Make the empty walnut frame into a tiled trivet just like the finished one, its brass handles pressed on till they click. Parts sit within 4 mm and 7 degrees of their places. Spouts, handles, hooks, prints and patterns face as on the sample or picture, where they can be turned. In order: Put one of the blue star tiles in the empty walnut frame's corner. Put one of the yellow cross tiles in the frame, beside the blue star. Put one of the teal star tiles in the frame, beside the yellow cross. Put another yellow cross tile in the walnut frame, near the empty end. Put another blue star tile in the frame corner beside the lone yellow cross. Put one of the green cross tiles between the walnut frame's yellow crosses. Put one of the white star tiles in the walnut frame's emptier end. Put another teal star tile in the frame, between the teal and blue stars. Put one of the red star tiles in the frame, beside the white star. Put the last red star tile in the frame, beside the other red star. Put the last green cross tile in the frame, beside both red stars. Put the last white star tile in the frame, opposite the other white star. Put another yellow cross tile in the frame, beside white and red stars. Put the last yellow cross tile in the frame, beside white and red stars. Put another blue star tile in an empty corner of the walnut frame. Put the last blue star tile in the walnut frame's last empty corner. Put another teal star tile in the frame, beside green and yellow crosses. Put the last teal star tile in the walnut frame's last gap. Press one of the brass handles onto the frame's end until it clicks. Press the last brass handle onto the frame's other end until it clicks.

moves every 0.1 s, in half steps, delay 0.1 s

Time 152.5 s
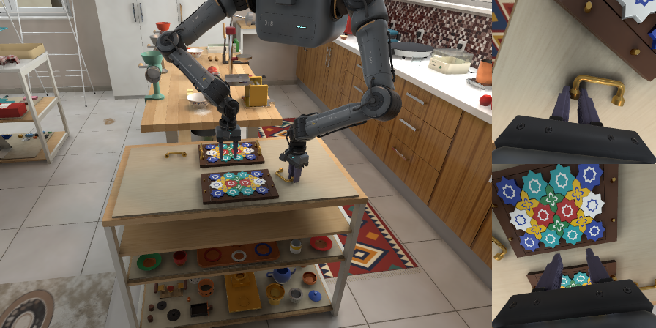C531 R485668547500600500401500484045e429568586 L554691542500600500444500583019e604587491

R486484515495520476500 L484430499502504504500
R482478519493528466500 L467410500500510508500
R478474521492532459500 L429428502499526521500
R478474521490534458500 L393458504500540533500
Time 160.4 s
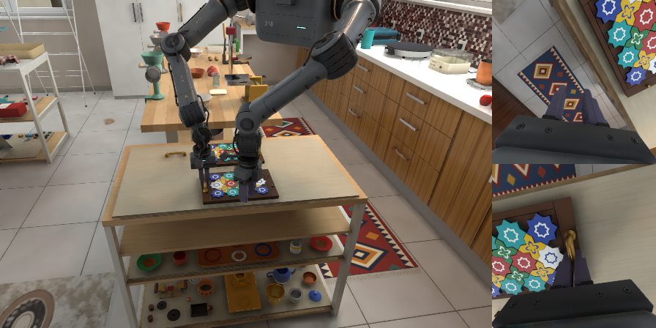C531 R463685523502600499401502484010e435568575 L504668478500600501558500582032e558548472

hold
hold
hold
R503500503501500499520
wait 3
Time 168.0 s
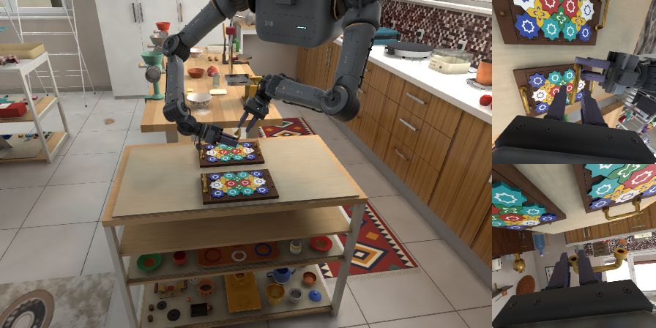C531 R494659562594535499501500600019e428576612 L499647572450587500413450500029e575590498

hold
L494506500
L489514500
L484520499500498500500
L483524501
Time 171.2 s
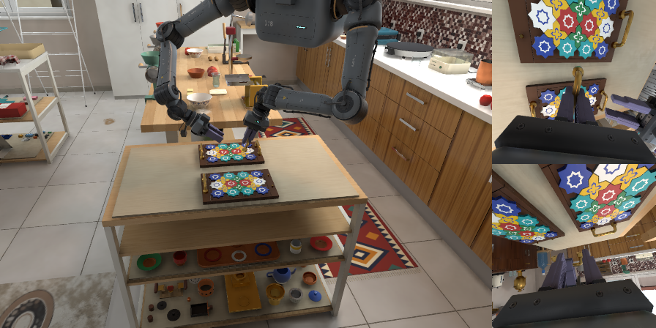C531 R477658571579562500500500600032e420564626 L505660559465594499406465494009e587595502

R475522550499500554500 L589532405503490462500e529516533
R476522552499500554500 L579540415502490466500e493486472
R473522552500500555500 L561560431502492472500e487472447
R472520550500500555500 L539566452501496482500e496482466
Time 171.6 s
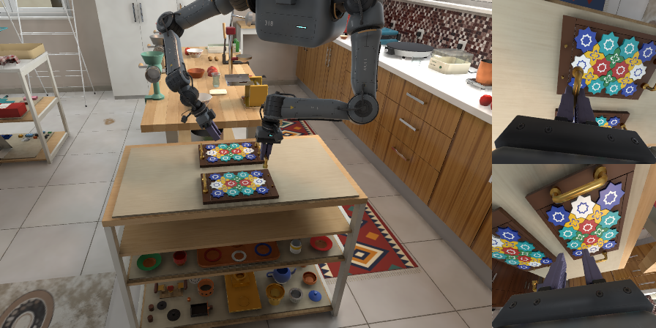C531 R472663583547588500500500600032e419556638 L523668540491600500401491486009e596597506

R472518553500500555500 L518554481500498492500e504494490
R476516549500500550500 L504534498
R480510533500500535500 L499514501
R487506520499500521500
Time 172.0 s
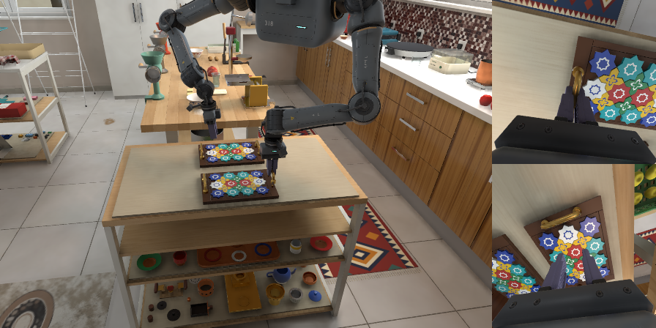C531 R466667594510600500501500600032e420555644 L529679533500600500401500484009e596595502

hold
hold
hold
hold
hold
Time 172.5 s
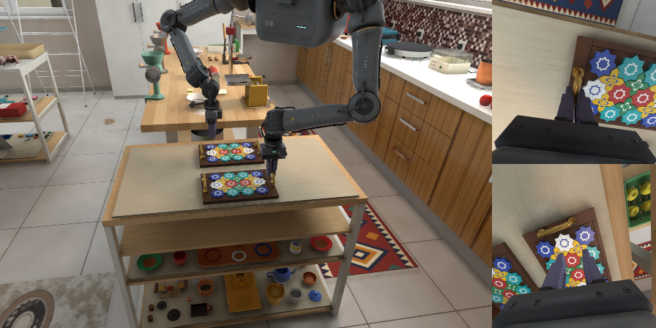C531 R464668596500600500501500600032e421556645 L528680533500600500401500484009e596595502

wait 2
R500500497
hold
R500500500
hold
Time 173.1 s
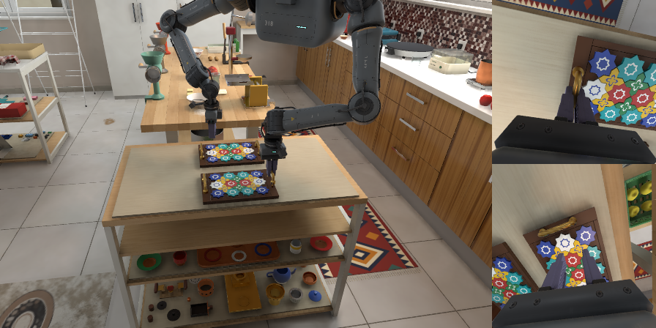C531 R464668596500600500501500600032e421556645 L528680533500600500401500484009e596595502

L499502501
L499506499
L499510499500500497500
L499514499
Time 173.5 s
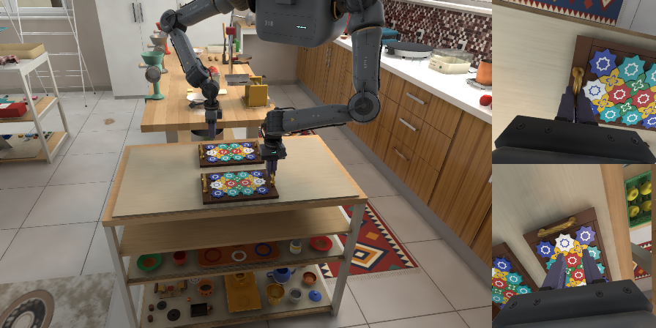C531 R464668596500600500501500600032e421556645 L528681533500600500401500484009e596595502

L497514500
L501514499
L501514501
L500514500
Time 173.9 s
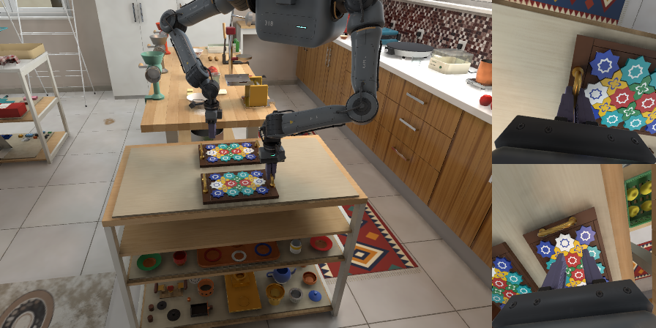C531 R465668596500600500501500600032e421556645 L528684533501600500401501484009e594595502

L500516500
L500522500
L499526501
hold
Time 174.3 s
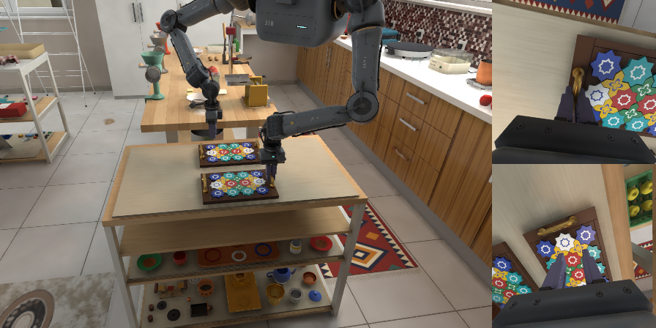C531 R465668596500600500501500600032e421556645 L528685533501600500401501484010e595595502

L499522501
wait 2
L499510501
L499500501
L499496501
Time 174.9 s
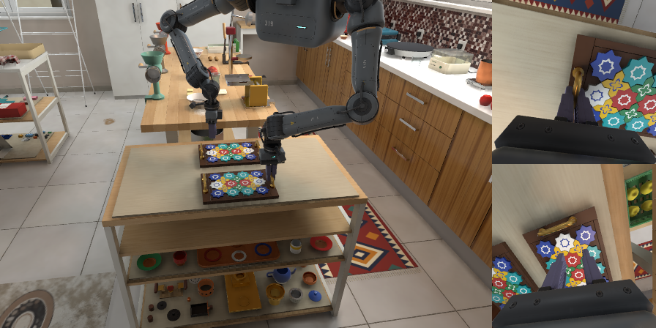C531 R465668596500600500501500600032e421556645 L528685533501600500401501484010e595595502

hold
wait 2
L499498501
L499500501499498501520
hold
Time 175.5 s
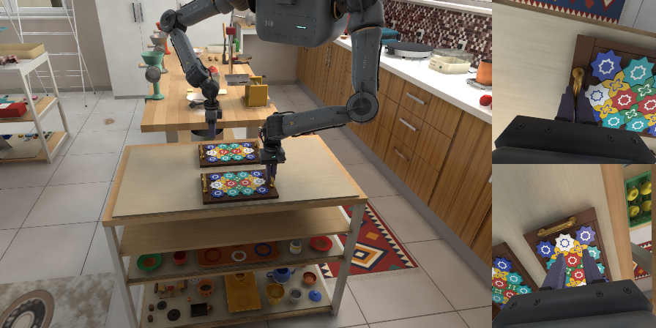C531 R464668596500600500501500600032e421556645 L528685533501600500401501484010e595595502

hold
hold
hold
hold
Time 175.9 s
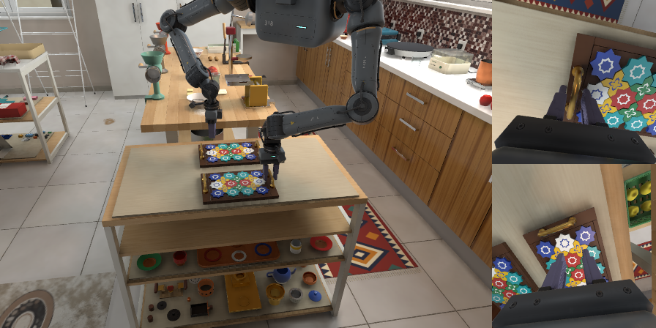C531 R464668596500600500501500600032e421556645 L528685533501600500401501483030e595595502

L500498500
L500488500
L500470500500500500520
L500442500
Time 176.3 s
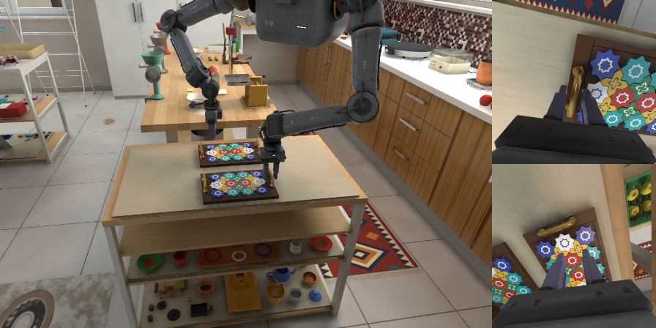C531 R464668596500600500501500600032e421556645 L528683533501600500401501483030e595595502

L499420499e469482471
L496420499e438448426
L497430494e425424408
L503438497e429420420
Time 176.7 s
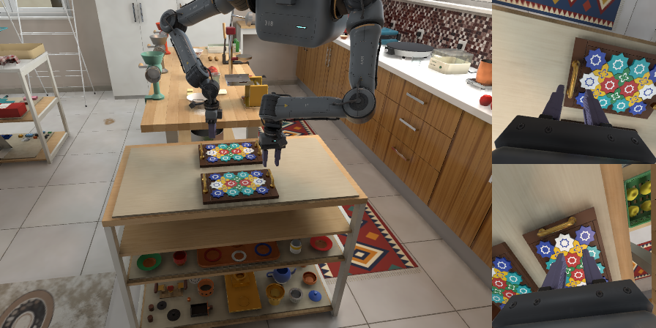C531 R464668596500600500501500600032e421556645 L527667533500600499401500483045e589590495

L506452500e446436447
L504466501e462456467
L501482501
hold
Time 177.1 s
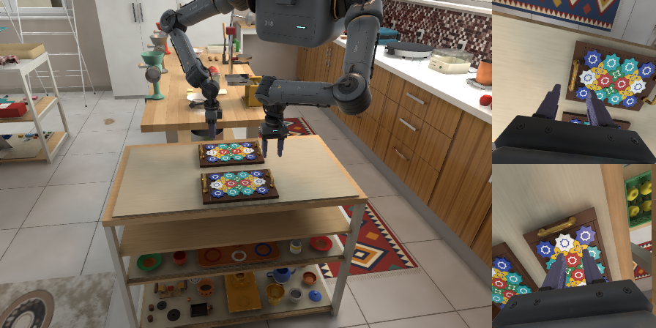C531 R465668596500600500501500600032e421556645 L528657533500600499401500483050e578577482

hold
hold
hold
hold
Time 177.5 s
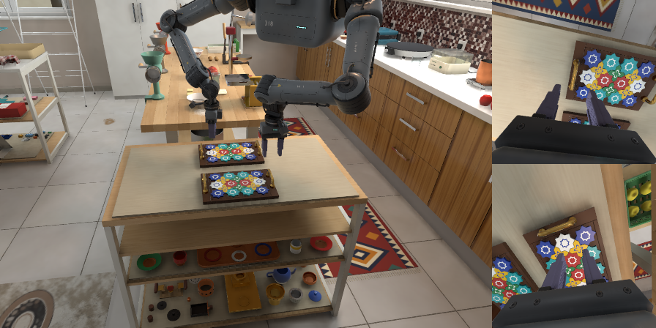C531 R464668596500600500501500600032e421556645 L528657533501600500401501483050e577576482

hold
hold
hold
hold
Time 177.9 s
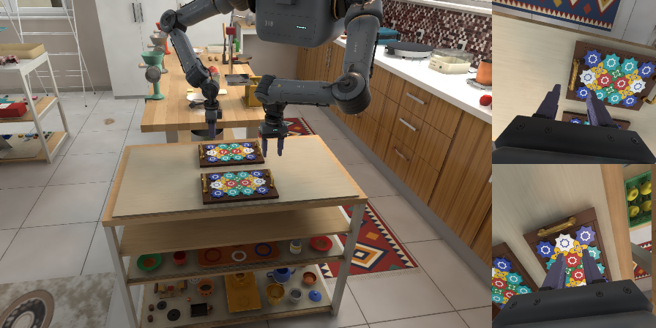C531 R464668596500600500501500600032e421556645 L528657533501600500401501483050e577576482

done
